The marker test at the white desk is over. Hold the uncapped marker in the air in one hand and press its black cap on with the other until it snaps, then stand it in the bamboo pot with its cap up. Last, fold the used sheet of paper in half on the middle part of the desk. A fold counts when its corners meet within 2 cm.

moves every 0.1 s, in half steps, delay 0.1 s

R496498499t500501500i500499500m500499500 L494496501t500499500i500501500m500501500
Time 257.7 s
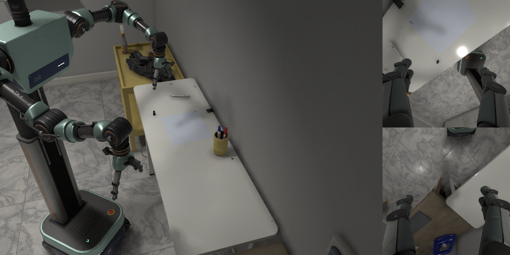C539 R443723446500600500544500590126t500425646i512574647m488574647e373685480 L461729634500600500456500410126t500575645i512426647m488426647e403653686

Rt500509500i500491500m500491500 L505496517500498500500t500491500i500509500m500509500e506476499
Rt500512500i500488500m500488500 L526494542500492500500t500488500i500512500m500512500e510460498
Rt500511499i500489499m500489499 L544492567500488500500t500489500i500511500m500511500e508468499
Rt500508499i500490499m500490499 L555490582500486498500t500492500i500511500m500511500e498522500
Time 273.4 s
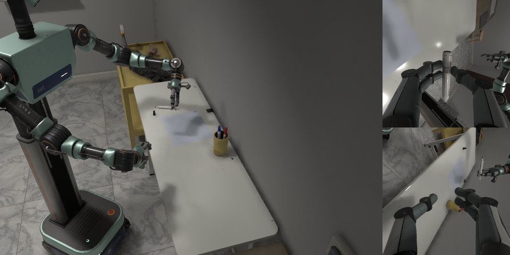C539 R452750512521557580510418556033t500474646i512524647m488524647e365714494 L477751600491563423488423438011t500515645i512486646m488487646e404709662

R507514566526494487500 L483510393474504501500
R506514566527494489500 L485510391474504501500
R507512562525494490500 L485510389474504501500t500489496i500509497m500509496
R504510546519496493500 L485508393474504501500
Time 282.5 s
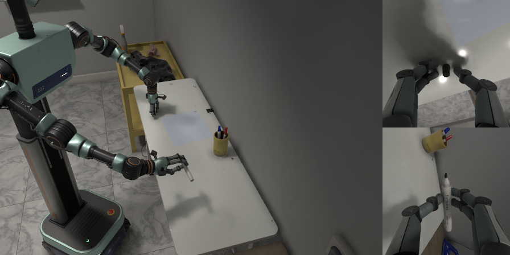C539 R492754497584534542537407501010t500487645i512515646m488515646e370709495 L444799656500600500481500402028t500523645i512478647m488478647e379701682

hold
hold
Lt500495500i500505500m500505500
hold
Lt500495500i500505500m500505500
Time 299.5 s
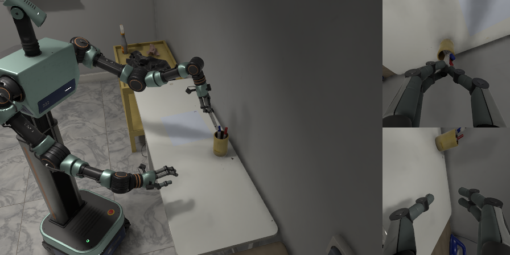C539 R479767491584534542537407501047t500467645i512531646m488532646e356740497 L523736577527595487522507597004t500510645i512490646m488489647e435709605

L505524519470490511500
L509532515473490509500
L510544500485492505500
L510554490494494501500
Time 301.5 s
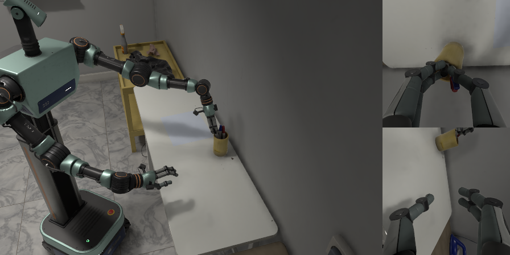C539 R479767491584534542537407501047t500467645i512531646m488532646e356740497 L532767574527592473506526596004t500511645i512490646m488488647e438702605

Lt500509502m500492502
Lt500509502i500507497
Lt500509502i500507497m500492502
Lt500509502i500503498m500492502
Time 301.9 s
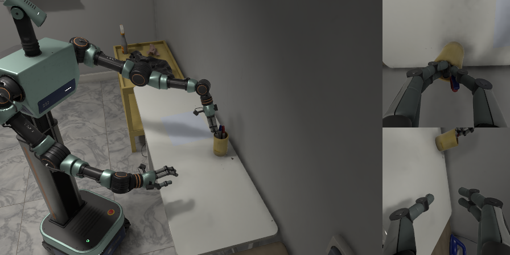C539 R479767491584534542537407501047t500467645i512531646m488532646e356740497 L532767574527592473506526596011t500518646i512496644m488483648e438702605

Lt500509502i500500499m500492502
Lt500509501m500492501
Lt500510501i500498501m500492501
Lt500510501m500492501
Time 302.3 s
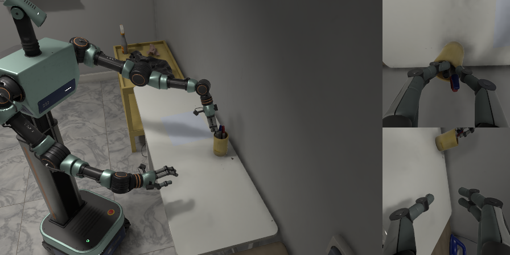C539 R479767491584534542537407501047t500467645i512531646m488532646e356740497 L532767574527592473506526596025t500529648i512498642m488474650e438702605

Lt500510501m500492501
Lt500510500m500492500
Lt500510500m500492500
Lt500510499m500492500
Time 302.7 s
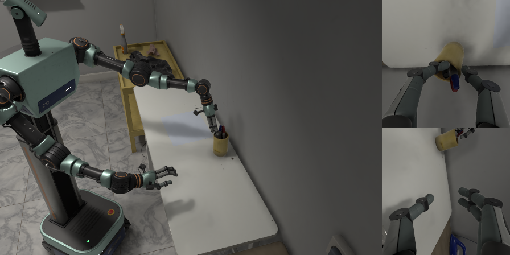C539 R479767491584534542537407501047t500467645i512531646m488532646e356740497 L532767574527592473506526596043t500541649i512497643m488464651e438702605

Lt500510499m500492500
Lt500510499m500492500
R496488501e504488497 L492488501t500510498m500492499e500488500
R496472501e504472497 L492472501t500510498m500492499e500474500
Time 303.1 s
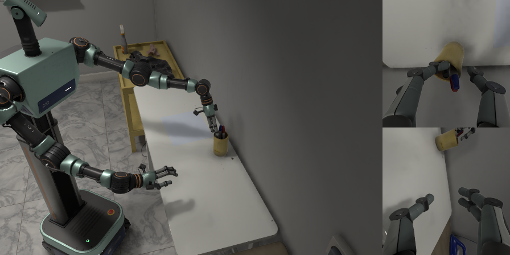C539 R479767491584534542537407501047t500467645i512531646m488532646e356740497 L532767574527592473506526596060t500553648i512497643m488455651e438702605

R496458501e504458497 L492456501t500510498m500492499e502458500
R496448501e504454497 L492444499t500508498m500492499e500454500
R496444501e506452497 L492442499t500507498m500492499e500454500
R498448500e506452497 L492448501t500505499m500492499e502452500
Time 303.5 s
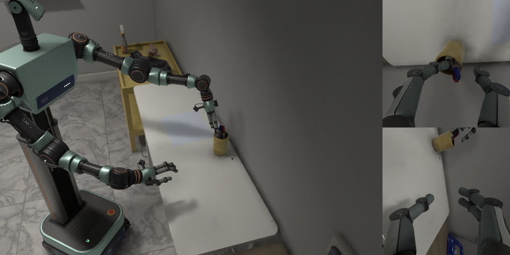C539 R479760491584534542537407501047t500467645i512531646m488532646e356734497 L532759574527592473506526596076t500565646i512497643m488445650e438696605

R498456498e506454497 L494456501t500504499m500492498e502450498
R498456498e506456497 L494456501t500503500m500492498e502452498
R496460499e504456497 L494460499t500503500m500492498e502452498
R496470501e506454497 L494470499t500503499m500492497e503444495
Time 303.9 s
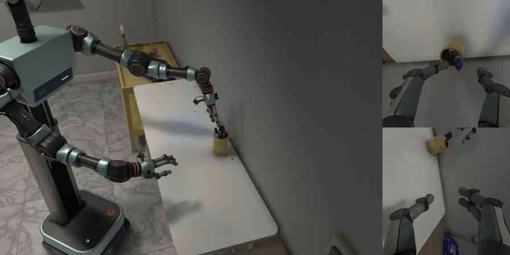C539 R479750491584534542537407501047t500467645i512531646m488532646e356725497 L532749574527592473506526596086t500570645i512497643m488436649e438687605

L492484499t500504499m500492497
Lt500504499m500492497
Lm500492497
L496494501t500503499m500492497
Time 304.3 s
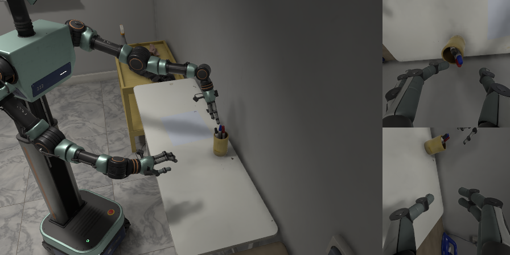C539 R479746491584534542537407501047t500467645i512531646m488532646e356719497 L532746574527592473506526596096t500575644i512497643m488426645e438682605

Lt500504499m500492497
L490496504500502500500t500507497m500482489
L474502513500510500500t500507497m500483489
L457508522502516502500t500507497m500486490
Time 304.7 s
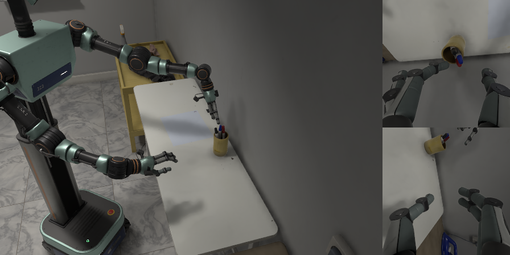C539 R479746491584534542537407501047t500467645i512531646m488532646e356719497 L532746574527592473506526596107t500580642i512497643m488414641e438681605

L441518533505524503500t500506497m500492494
L432520538505530503500t500505497m500495496
L424526544503534504500t500506497m500496498
L422526544503536504500m500497498
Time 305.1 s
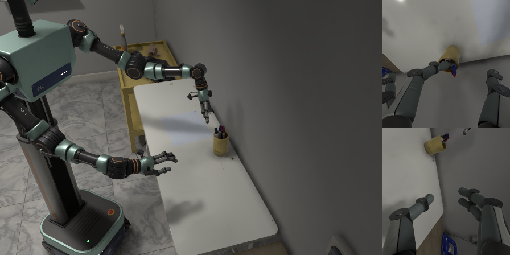C539 R479746491584534542537407501047t500467645i512531646m488532646e356719497 L521750580521594472522524595122t500588639i512497643m488400630e430698613

L424528542505536505500t500503498m500498499
L426530541505536505500
L424536544505536505500
L424538544505536505500t500499500
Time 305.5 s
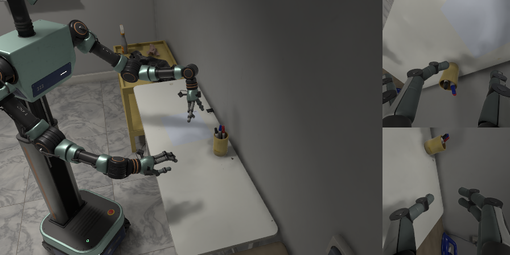C539 R479746491584534542537407501047t500467645i512531646m488532646e356719497 L505756590510595471545522586126t500592636i512497643m488396628e422709625

L424540544505536505500
L422542544505536505500
L424542542505534503500
L424544542505536503500
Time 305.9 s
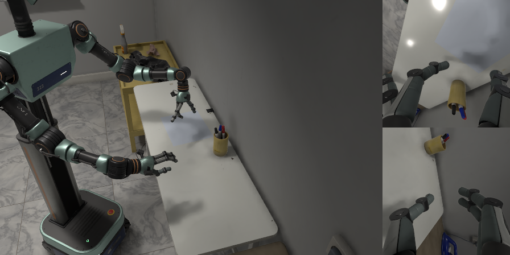C539 R479746491584534542537407501047t500467645i512531646m488532646e356719497 L489765599500596473566521572126t500591636i512497643m488396628e412715636

L426542541505534505500
L424542542505534505500
L433536536505530503500
L450526527503524504500
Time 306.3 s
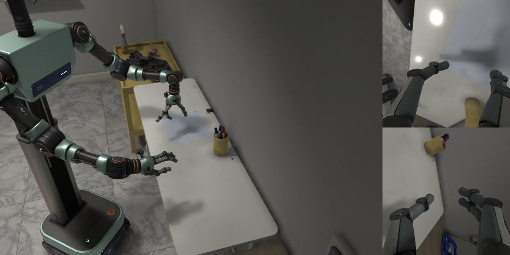C539 R479746491584534542537407501047t500467645i512531646m488532646e356719497 L473775609490597478582520554126t500591636i512497643m488396628e403718646

L469516518502516502500
L485506507
hold
hold
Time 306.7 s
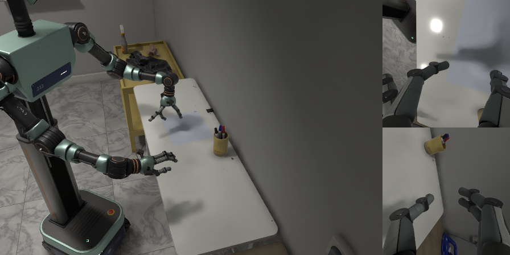C539 R479746491584534542537407501047t500467645i512531646m488532646e356719497 L466780613487597481588521543126t500591636i512497643m488396628e398719650

hold
hold
L498528498
L498560498
L498570498
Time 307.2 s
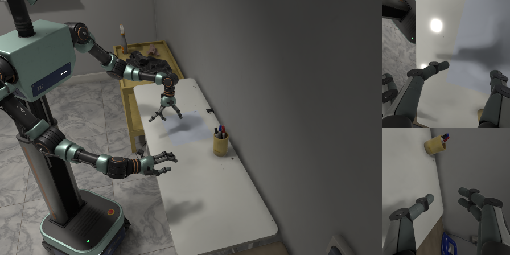C539 R479746491584534542537407501047t500467645i512531646m488532646e356719497 L466782613487597481588521544126t500591636i512497643m488396628e398719649

L498560500
L494550499
L489534496
L468516489
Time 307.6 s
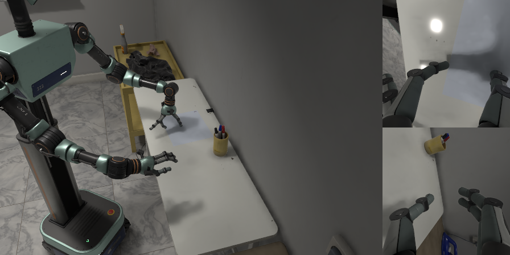C539 R479746491584534542537407501047t500467645i512531646m488532646e356719497 L466796613486597481588521544126t500591636i512497643m488396628e398722643

L447502485
L434498481t500499501
L433498479
L435498479
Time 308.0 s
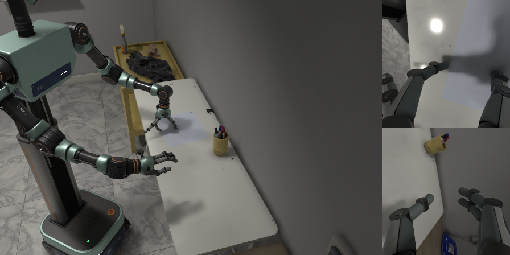C539 R479746491584534542537407501047t500467645i512531646m488532646e356719497 L457798610487597481588520544126t500592636i512497643m488396628e390725645

L437500479
L435500477498502502500
L435498479
L433498479
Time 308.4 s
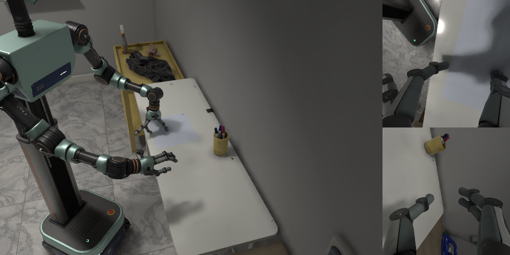C539 R479746491584534542537407501047t500467645i512531646m488532646e356719497 L444798605487597481588520543126t500592636i512497643m488396628e379727648

L435500479500502500500
L433500479
L438498480500500500500
L453494484503500491500
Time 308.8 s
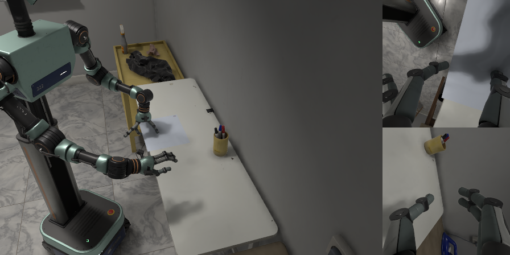C539 R479746491584534542537407501047t500467645i512531646m488532646e356719497 L430798601487597481588520542126t500592636i512497643m488396628e368728648

L470494489505500483500
L474506492510500474500
L474518492511500468500
L481524493512500465500
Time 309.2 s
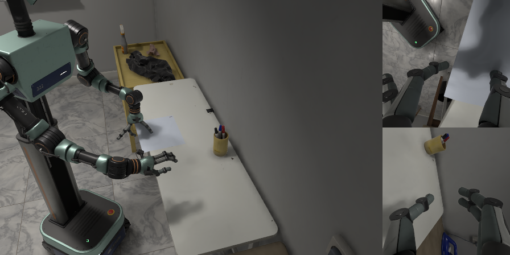C539 R479746491584534542537407501047t500467645i512531646m488532646e357719497 L423798599498599485590508543126t500591636i512497643m488396628e355729646

L489524498512500465500
L494524499512500465500
L494524499512500465500
L494522499511500470500
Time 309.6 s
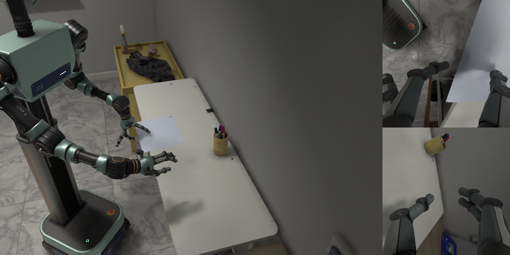C539 R479746491584534542537407501047t500467645i512531646m488532646e357719497 L420804598523597493589481543126t500591636i512497643m488396628e338728637

L494518499508500474500
L496510499505500483500
L498502500
hold
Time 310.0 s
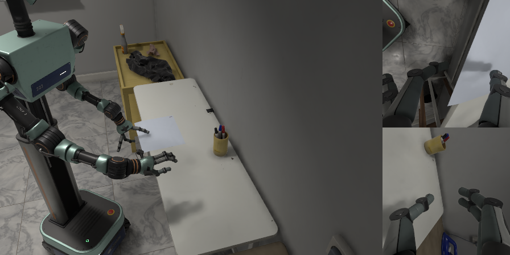C539 R479746490584534542537407501047t500467645i512531646m488532646e357719496 L420807598541591499584463541126t500591636i512497643m488396628e329726630

hold
hold
L516502511501504496500
L532504521503506491500
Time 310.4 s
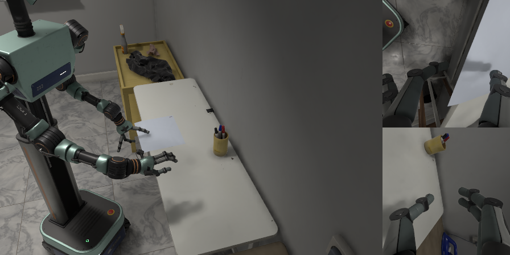C539 R479746491584534542537407501047t500467645i512531646m488532646e357719496 L420808598541591499583463541126t500591636i512497643m488396628e329726630

L542498521500504498500
L542492517497500507500
L539486513494494511500
L532482511492490512500
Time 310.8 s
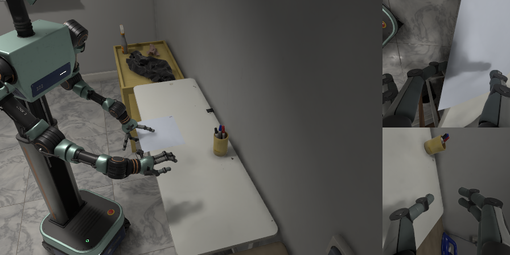C539 R479746491584534542537407501047t500467645i512531646m488532646e357719496 L429807602541591498584463539126t500591636i512497643m488396628e340728638

L519474507488482512500
L507468505482476515500
L503466506482474515500
L505466505482472511500
